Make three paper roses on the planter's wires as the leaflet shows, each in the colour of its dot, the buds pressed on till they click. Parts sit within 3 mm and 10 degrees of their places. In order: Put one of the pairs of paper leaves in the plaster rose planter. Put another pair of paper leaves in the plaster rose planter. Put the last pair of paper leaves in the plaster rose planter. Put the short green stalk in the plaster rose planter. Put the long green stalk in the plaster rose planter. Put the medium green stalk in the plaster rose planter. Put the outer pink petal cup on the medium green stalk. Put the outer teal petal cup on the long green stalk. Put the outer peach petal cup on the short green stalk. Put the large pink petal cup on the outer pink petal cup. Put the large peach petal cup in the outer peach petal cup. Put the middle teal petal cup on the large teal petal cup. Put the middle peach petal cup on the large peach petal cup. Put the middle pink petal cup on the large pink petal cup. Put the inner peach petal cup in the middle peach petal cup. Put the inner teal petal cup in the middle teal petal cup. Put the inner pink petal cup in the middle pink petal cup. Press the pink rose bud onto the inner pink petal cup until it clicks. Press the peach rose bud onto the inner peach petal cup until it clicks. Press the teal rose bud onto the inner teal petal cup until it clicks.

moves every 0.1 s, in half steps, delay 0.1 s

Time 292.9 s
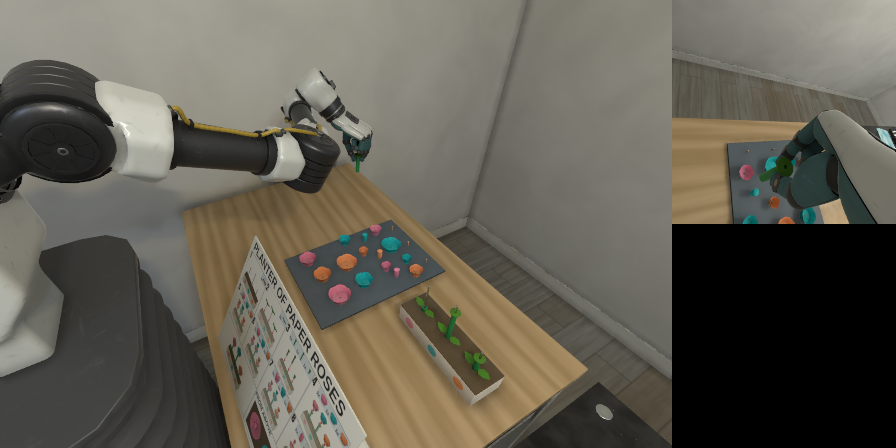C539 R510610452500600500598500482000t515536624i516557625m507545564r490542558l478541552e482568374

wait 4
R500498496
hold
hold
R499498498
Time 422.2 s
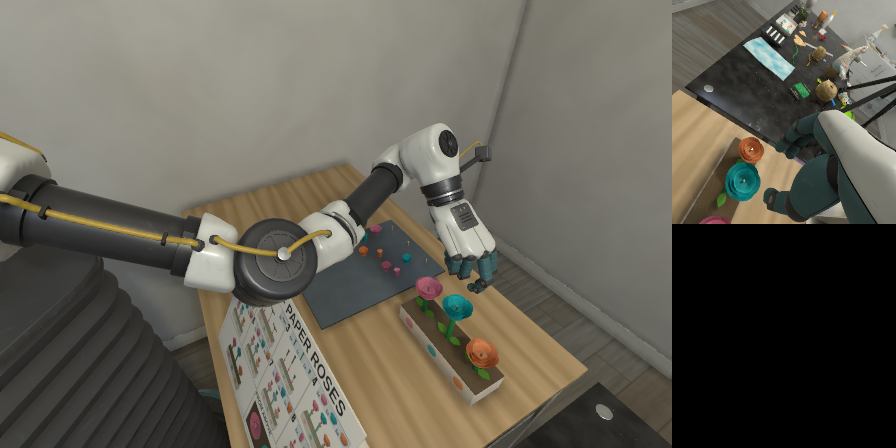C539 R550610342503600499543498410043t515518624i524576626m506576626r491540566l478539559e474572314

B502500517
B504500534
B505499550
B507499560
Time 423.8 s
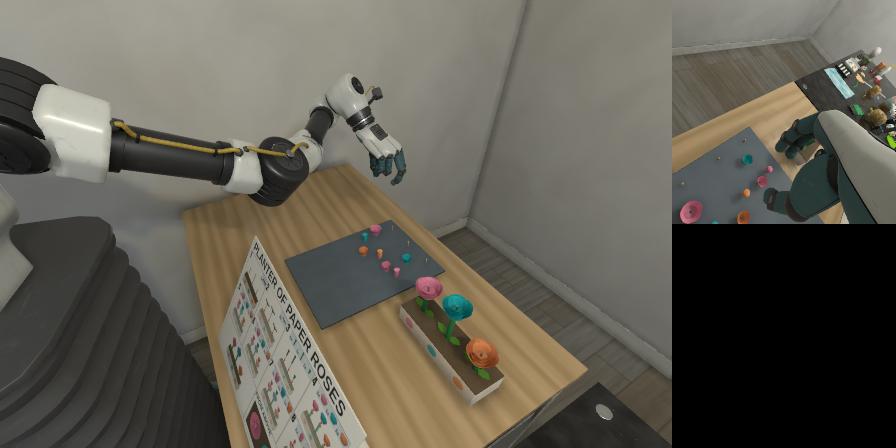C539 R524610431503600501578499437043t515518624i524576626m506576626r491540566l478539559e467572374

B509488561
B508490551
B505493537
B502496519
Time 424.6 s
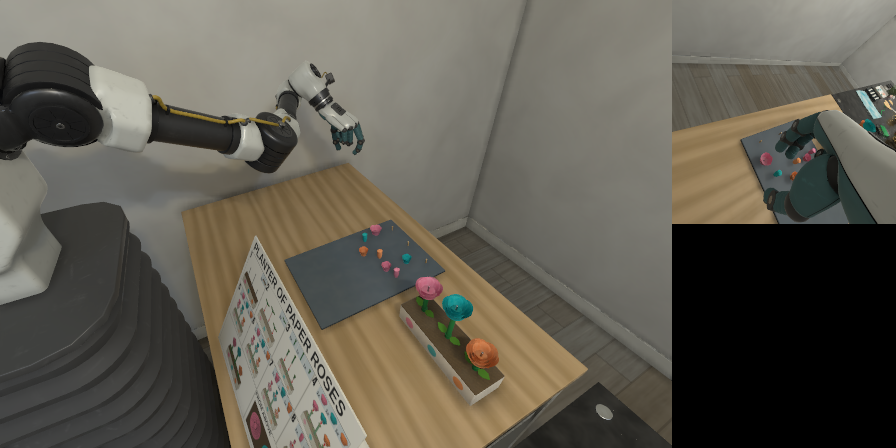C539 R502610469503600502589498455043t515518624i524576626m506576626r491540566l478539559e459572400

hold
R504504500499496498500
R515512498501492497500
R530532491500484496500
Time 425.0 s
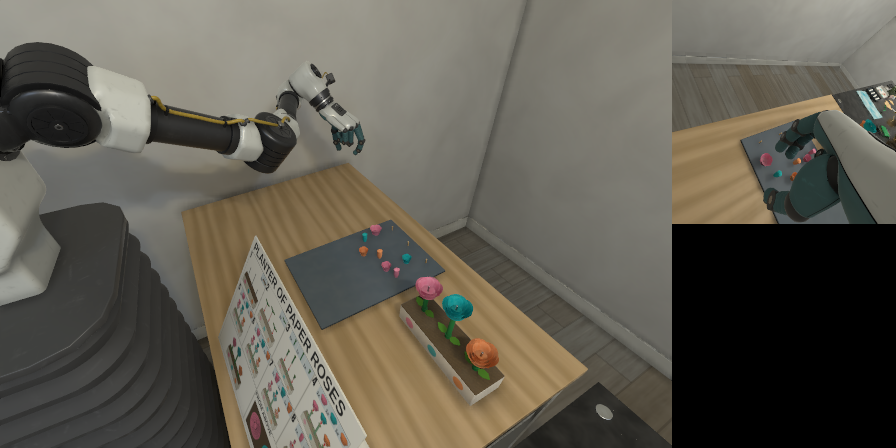C539 R503611469503600502590498456043t515518624i524576626m506576626r491540566l478539559e459572400

R543550482498476494500
R549566469496472493500
R553576457492472495500
R548580446492478498500
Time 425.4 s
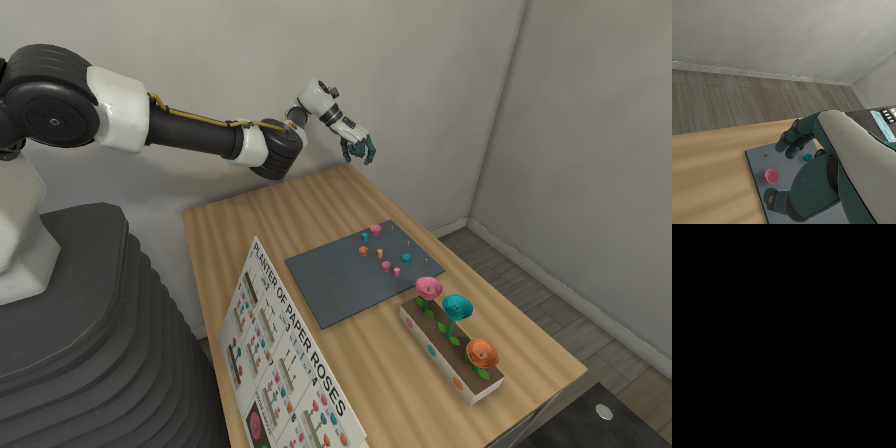C539 R512621466507600500595494470043t515518624i524576626m506576626r491540566l478539559e464574393

R543580440493482500500
R533582436496484500500
R526582436499486503500
R515580441503488508500
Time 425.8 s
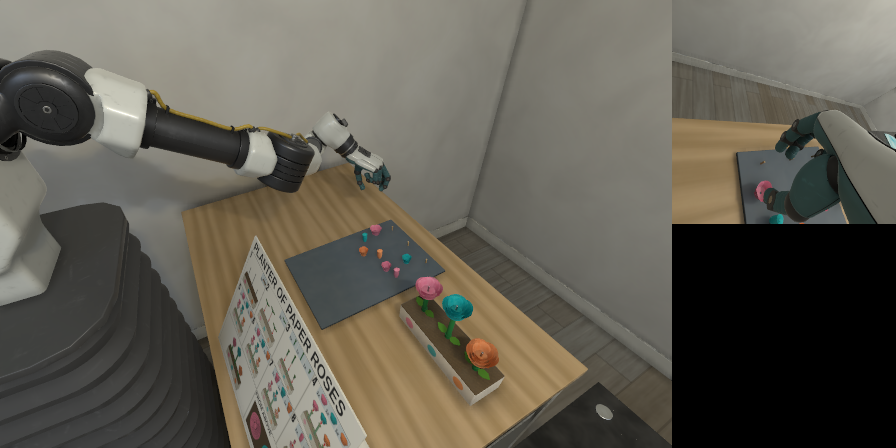C539 R521639454507600496598492484043t515518624i524576626m506576626r491540566l478539559e470575383

R507572451505492511500
R498554463505494508500
R495536477503498505500
R495520489
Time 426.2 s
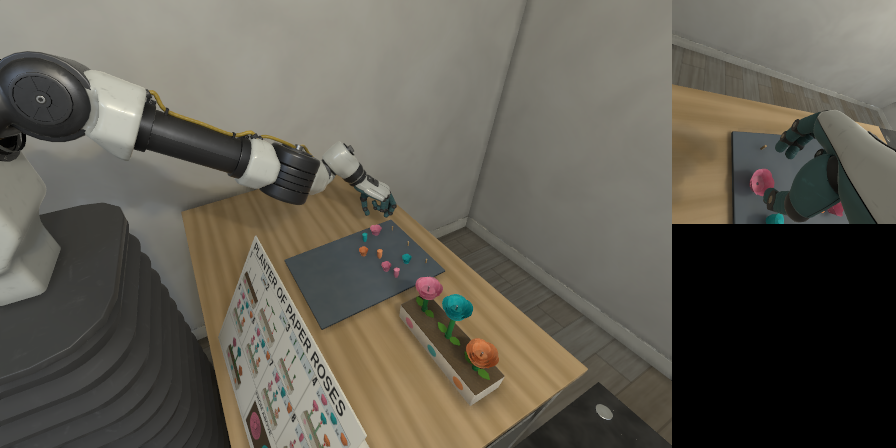C539 R524655444501600499600499491043t515518624i524576626m506576626r491540566l478539559e472576374

R496512498501500502500
R497504499
hold
hold
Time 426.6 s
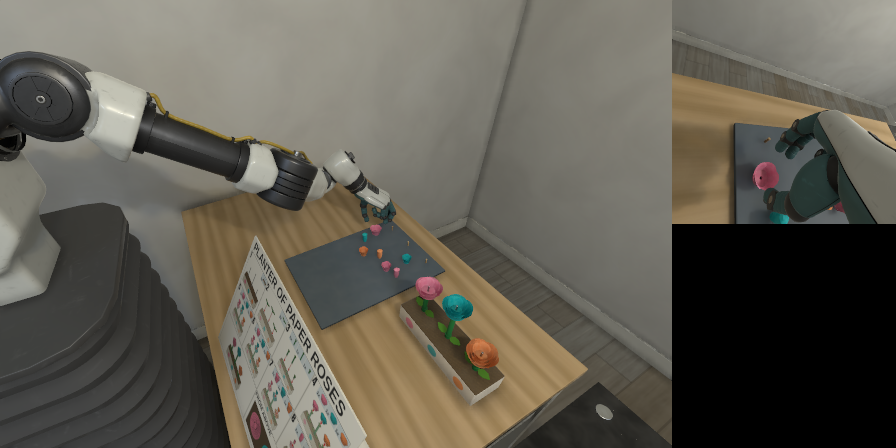C539 R523659443499600500600501491043t515518624i524576626m506576626r491540566l478539559e471578374

hold
hold
hold
R496494500
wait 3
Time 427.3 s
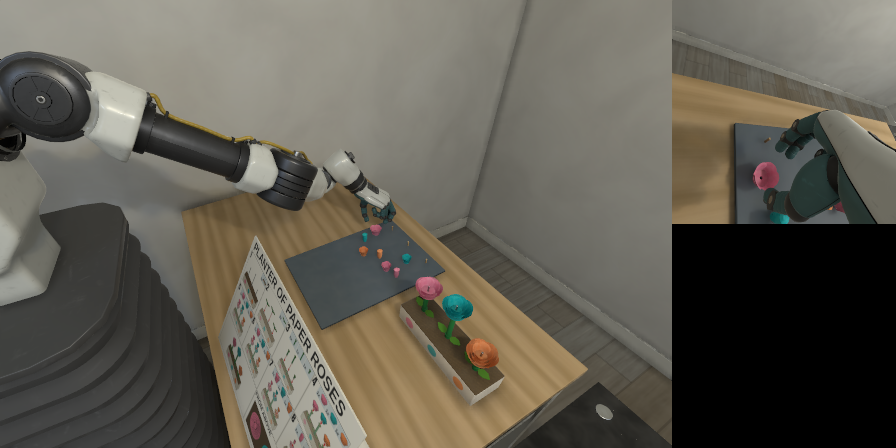C539 R523659443500600500600500491043t515518624i524576626m506576626r491540566l478539559e471578374

R498506497
R498520497
R496530498
R496532498
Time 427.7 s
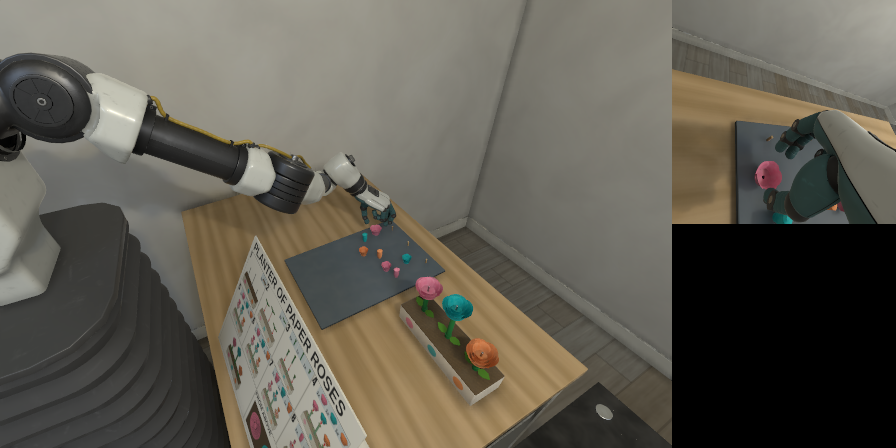C539 R523662443499600500600501491043t515518624i524576626m506576626r491540566l478539559e469580375

R496524498
R496512498
R496502498
hold
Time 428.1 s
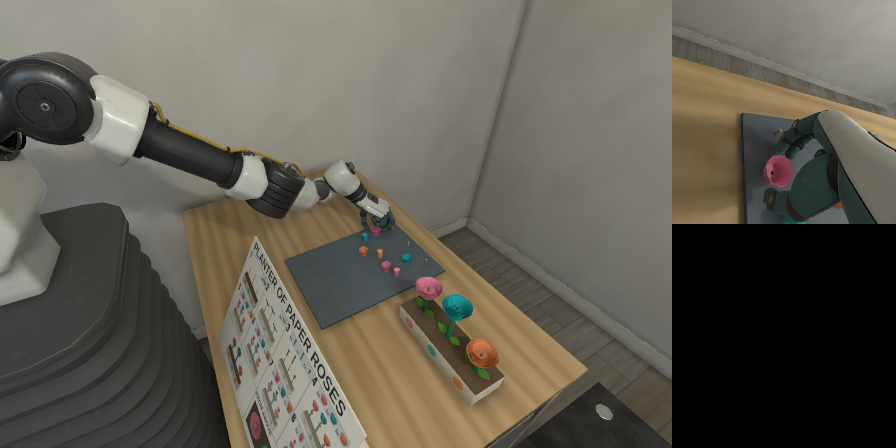C539 R523667443499600500600501491043t515518624i524576626m506576626r491540566l478539559e463585378

R497496499
hold
hold
Rt500506500i500494500m500494500
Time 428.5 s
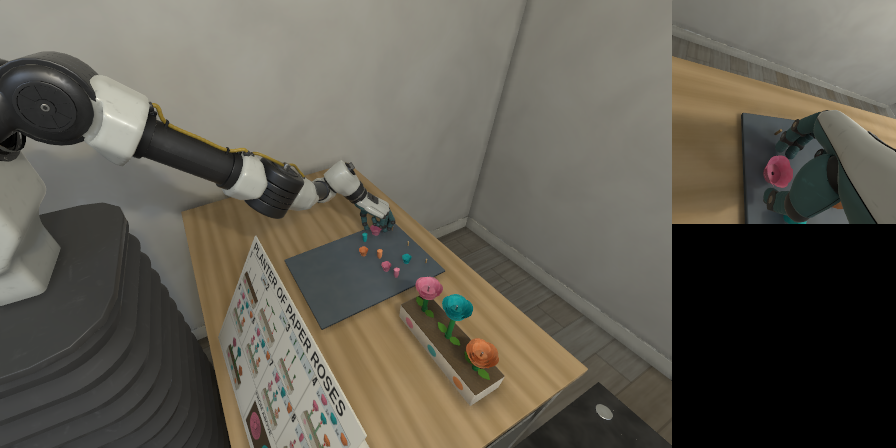C539 R523668443500600500600500491043t515518624i524576626m506576626r491540566l478539559e463585378

hold
Rt500503500i500498500m500499500
Rt501505499i500498499m500498499r500501498l501500499
Rt500501500i500499500r499500500l501500500
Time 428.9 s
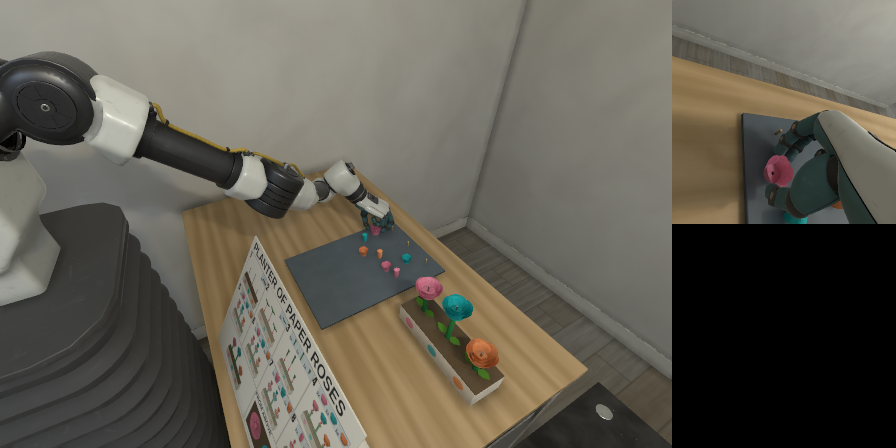C539 R523668443500600500600500491033t515523624i524571626m506572626r491540566l478539559e463585378

Rm500499500
Rt500502500i500498500m500499500r500500499l500500499
Rr500501498l500500498
Rt500503499i500497499m500498499r500500497
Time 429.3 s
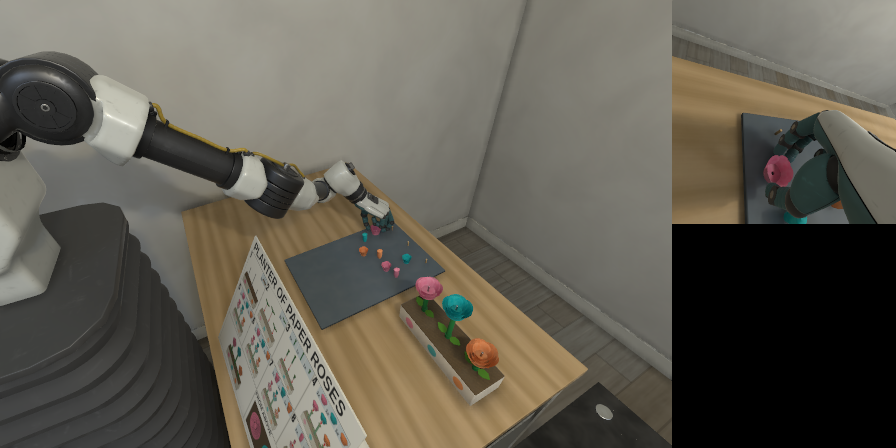C539 R523668443500600500600500491031t515524624i524570626m506571625r490540565l479539558e463585378

R496492498r500500498
R496482498t500501500i500499500m500499500r500500499
R499470498t500503500i500499500m500499500
R500446500499504498500m500498500
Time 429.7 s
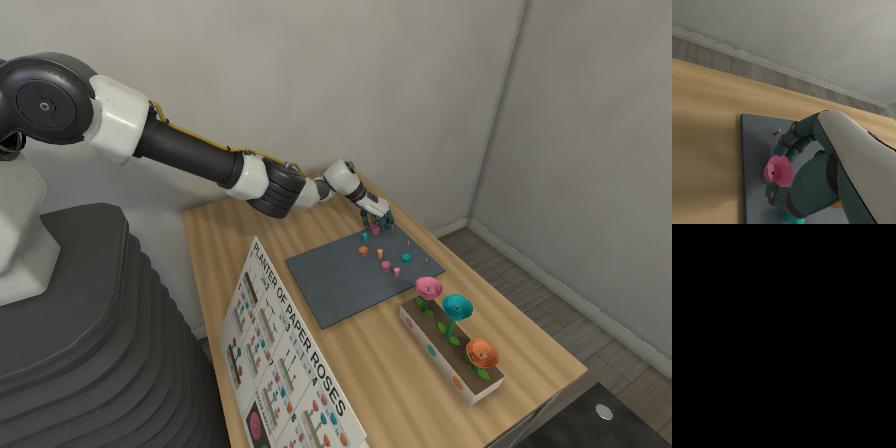C539 R523666443500600500600500491030t515524624i524569625m506570625r490540563l479539557e464585377

R498424504500510500500
R495406510500520500500t500502500m500499500
R492400514500530500500
R492404517500536500500t500501500
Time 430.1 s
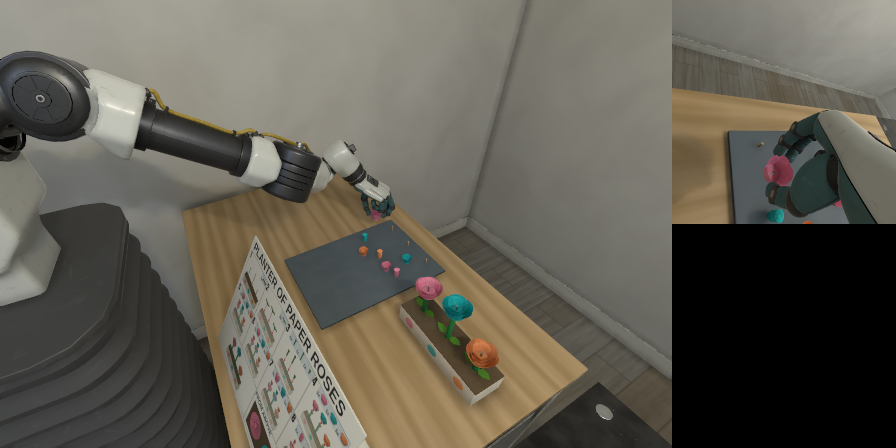C539 R523651444500600500598500481030t515525625i524569625m506570625r490540563l479539557e473575375

R491418515498538501500r500500501
R489430512498540501500l500500501
R486438509500540500500r500500501
R483442503500540500500r500500501
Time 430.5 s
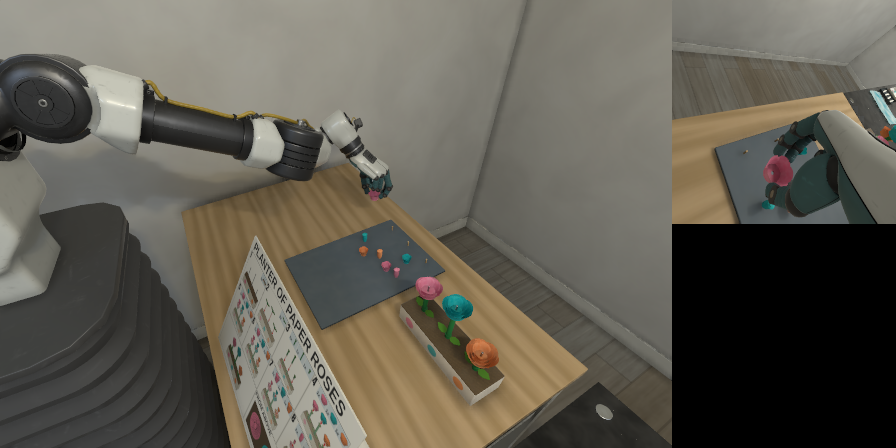C539 R522635448500600500589500455030t515524625i524569625m506570625r490540564l479539558e475567381

R481448500500538500500
R479454497500534500500
R480462494500530500500
R486470492500522500500
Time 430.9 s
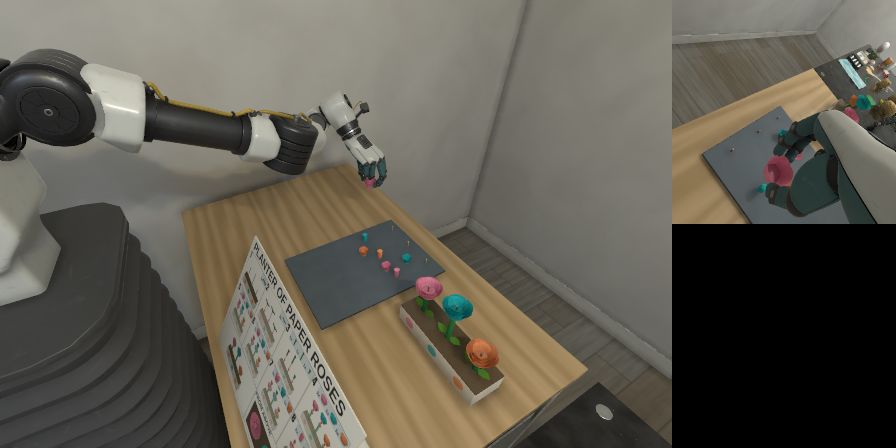C539 R518626448500600500574500433030t515524625i524569625m506570625r490540564l478539558e472567388

R489480493500516500500
R491488494500510500500
R494492494500506500500r500500501
Rl501500501
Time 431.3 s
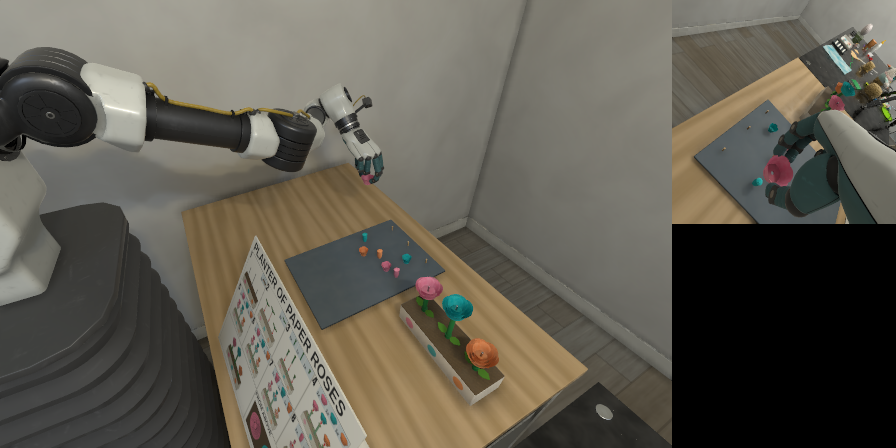C539 R516623448500600500567500425030t515524625i524569625m506570625r490540564l478539558e471566390

hold
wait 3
R496496493
hold
hold
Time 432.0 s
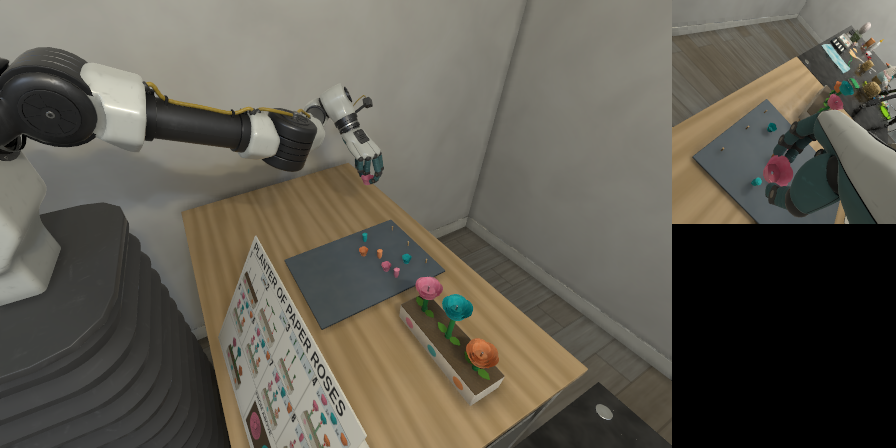C539 R516623448500600500566500425030t515524625i524569625m506570625r490540565l479539559e471566390

hold
B500500499
B499502490
B498506475
R496494493500500500500 B497511458
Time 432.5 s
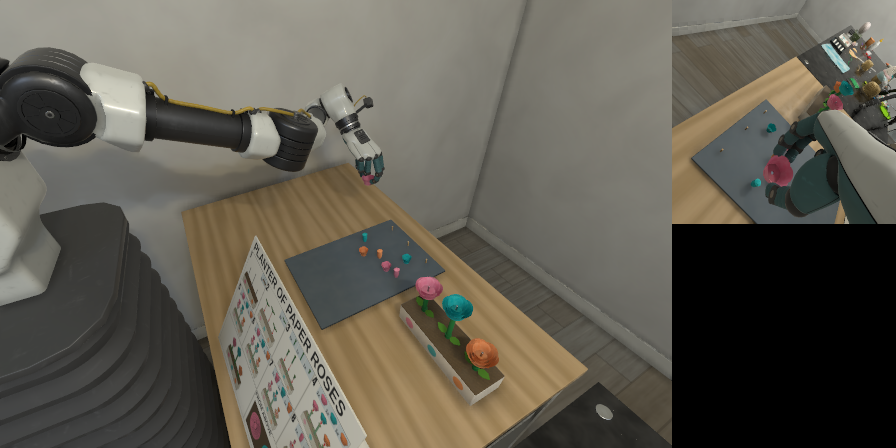C539 R517623447500600500566500425030t515524625i524569625m506570625r490540565l479539559e472566388

B497514444
B497515435
B496515434
B496515439
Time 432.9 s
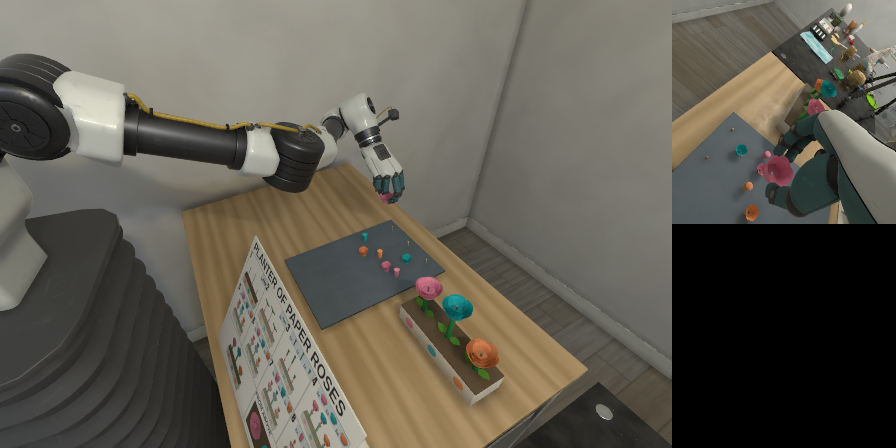C539 R529622418500600500553500415030t515524625i524569625m506570625r490540565l479539559e475566368

B497512450
B498509463
B499504481
B499501488
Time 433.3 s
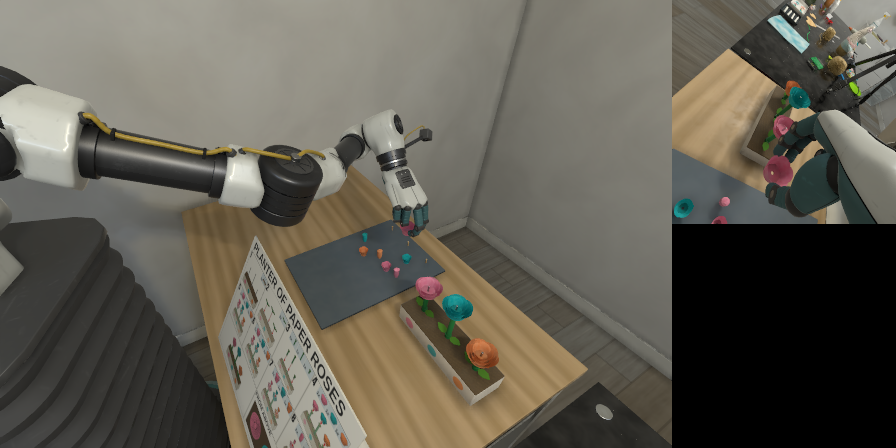C539 R536622388500600500540500408030t515524625i524569625m506570625r490540565l479539559e475566348

B498500479
B496500463
B495500455
B495500460
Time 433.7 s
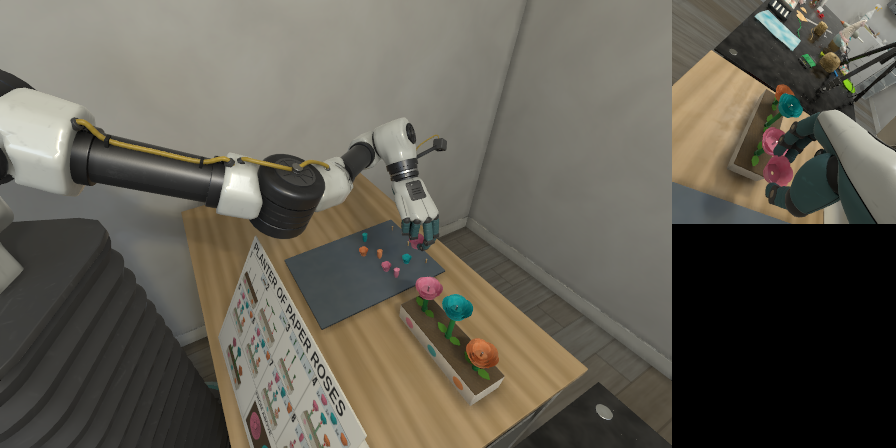C539 R540623376500600500533500406030t515524625i524569625m506570625r490540565l479539559e476566339

B497500476
hold
hold
hold
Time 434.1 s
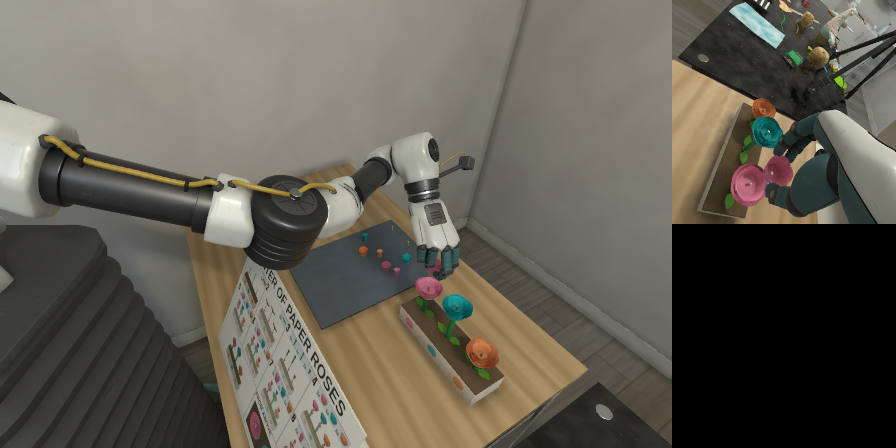C539 R544622358500600501526501403030t515524625i524569625m506570625r490540565l479539559e477566328

hold
hold
hold
hold
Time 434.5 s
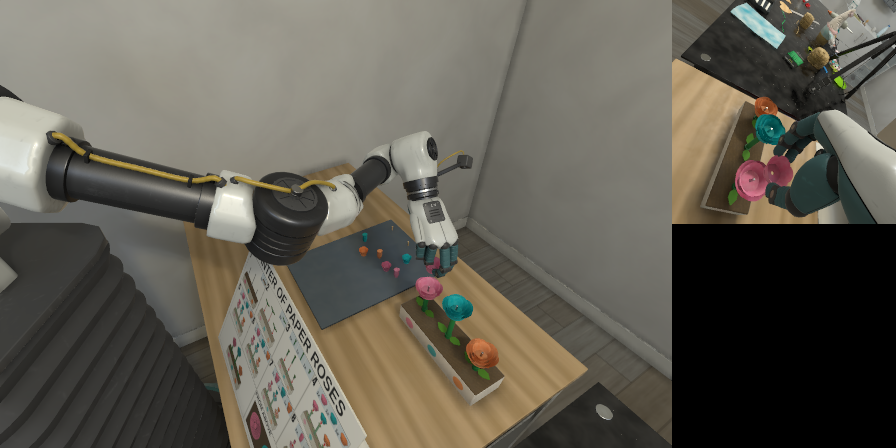C539 R544623360500600500526500403030t515524625i524569625m506570625r490540565l479539559e477566328

hold
hold
R496498500
R496500500
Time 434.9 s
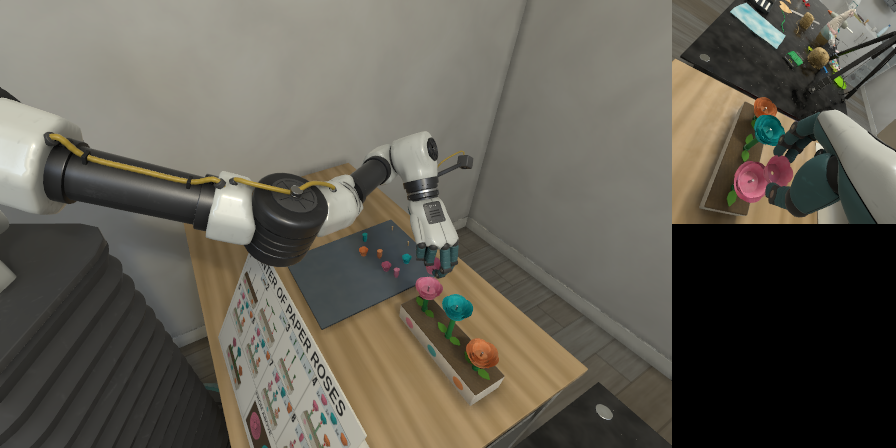C539 R544623360500600500526500403030t515524625i524569625m506570625r490540565l479539559e477566328

R494504499
R494506499
hold
hold
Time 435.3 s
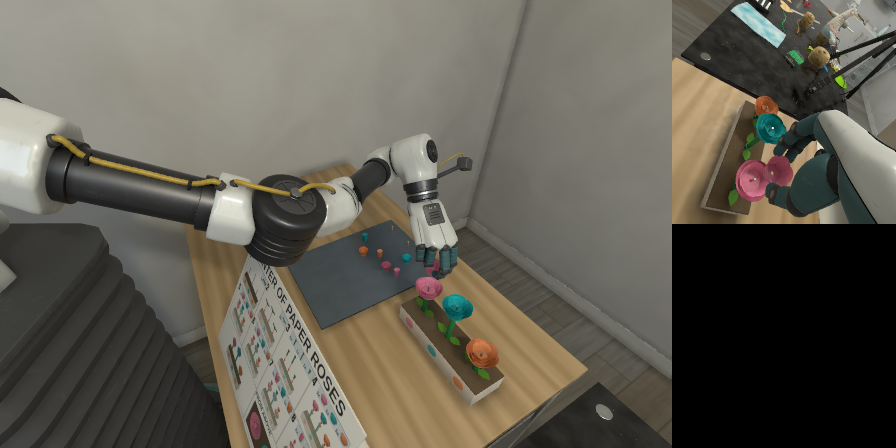C539 R544624360500600500526500403030t515524625i524569625m506570625r490540565l479539559e476567329

hold
R496506498
R497518499
R497534499
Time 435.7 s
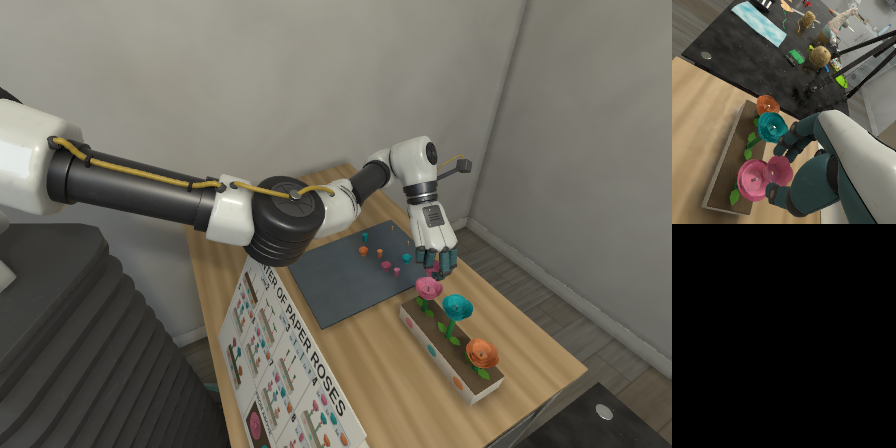C539 R544626360500600500526500403030t515524625i524569625m506570625r490540565l479539559e476568330

R497542499
R494538499
R494524499
R493510497
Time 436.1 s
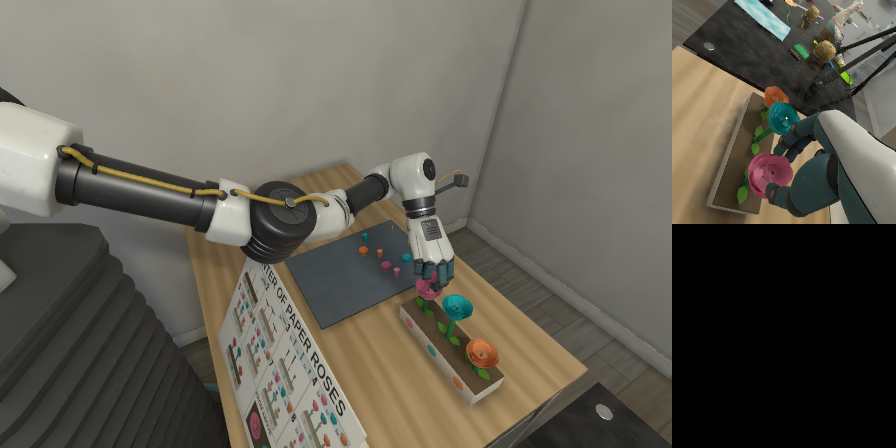C539 R544634360499600500526500403030t515524625i524569625m506570625r490540565l479539559e472573336

R492504495
R494502494
R494502494
R494502499
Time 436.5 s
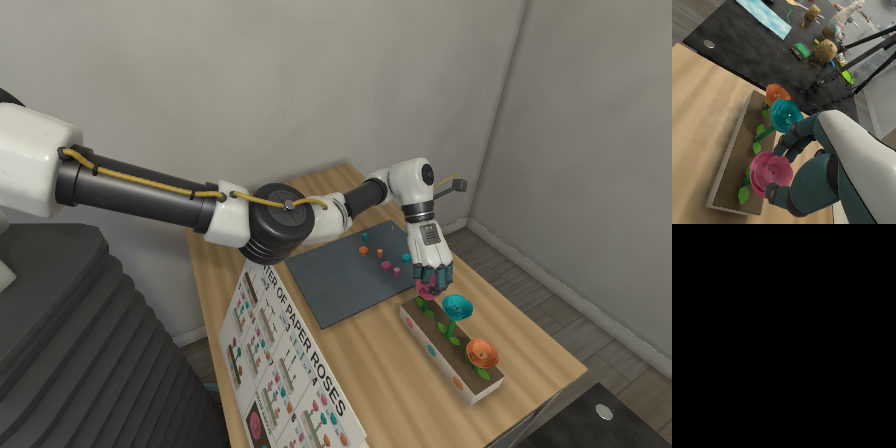C539 R544636360500600500526500403030t515524625i524569625m506570625r490540565l479539559e471575337

R496502500
Ri500501500
R496496498
hold
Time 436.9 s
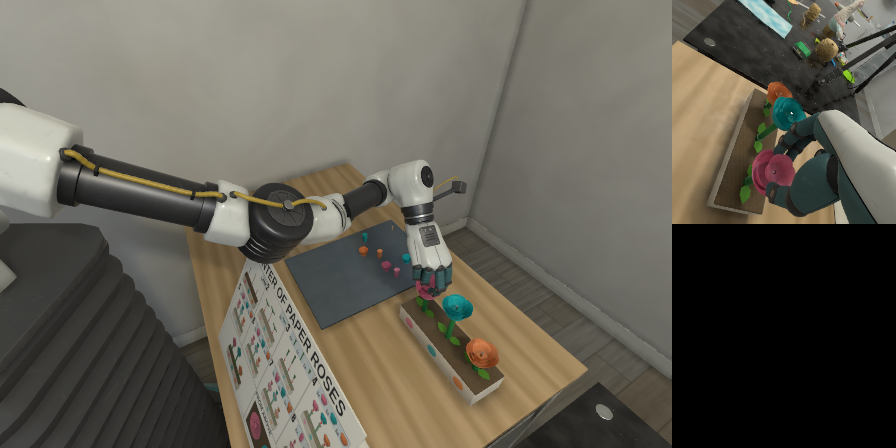C539 R544637360500600500526500403029t515525625i524568625m506569625r490540565l479539559e471575338

hold
R495486496
R496474498
R496456498
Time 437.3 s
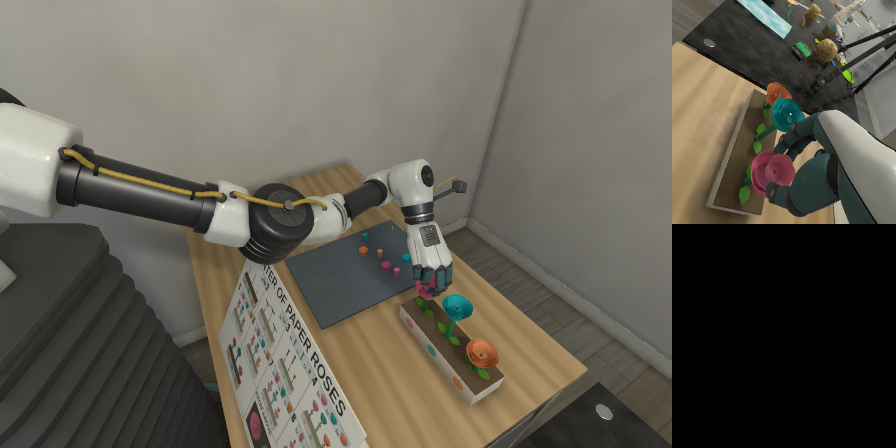C539 R544636360500600500526500403029t515525625i524569625m506569625r490540565l479539559e471575337

R493444497
R494446499
R494460499
R494474499
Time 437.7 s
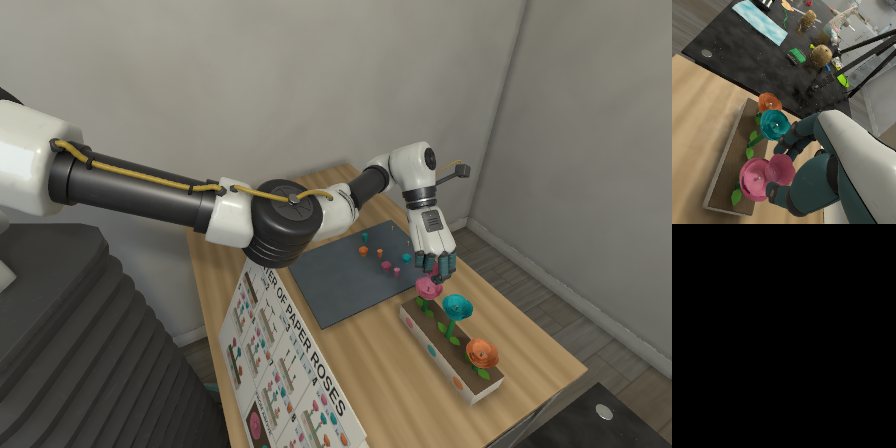C539 R544627360500600500526500403029t515525625i524569625m506569625r490540565l479539559e475570331

R496482498
R496488498
hold
hold
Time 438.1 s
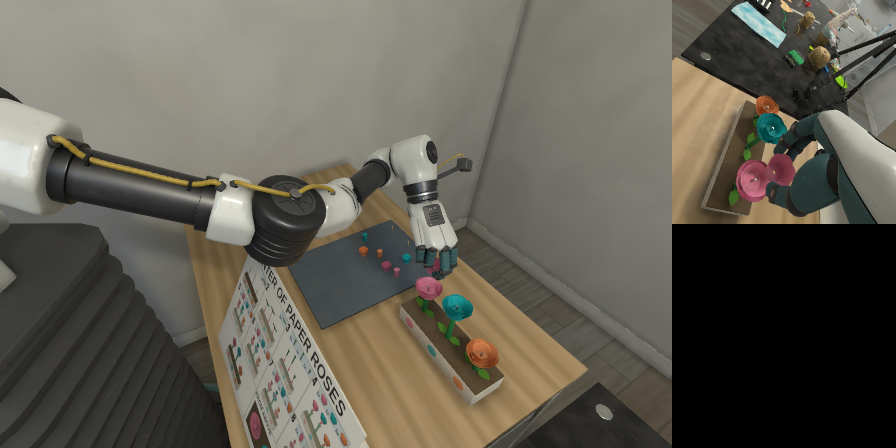C539 R544624360500600500526500403029t515525625i524569625m506569625r490540565l479539559e476567329

hold
R496504500
R496516500
R496532500
R497542499
